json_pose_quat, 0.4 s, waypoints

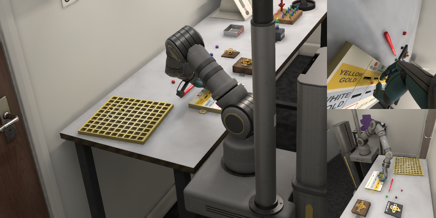R 355 -383 879, -72 -39 -58, 64 -70 -32, 3, tips 15 27 91, 15 49 91, 5 37 60. Base. Camera -466 1201 1844, 48 -72 -50, -86 -49 -11
{"arm": {"position": [0.355, -0.383, 0.879], "rotation": [0.021, 0.800, 0.388, -0.457], "gripper": 0.003, "thumb": [0.015, 0.027, 0.091], "index": [0.015, 0.049, 0.091], "middle": [0.005, 0.037, 0.060]}, "base": [0.000, 0.000, 0.000]}

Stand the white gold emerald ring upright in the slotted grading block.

{"arm": {"position": [0.364, -0.376, 0.887], "rotation": [0.020, 0.808, 0.387, -0.444], "gripper": 0.008, "thumb": [0.014, 0.025, 0.091], "index": [0.015, 0.054, 0.092], "middle": [0.005, 0.037, 0.062]}}
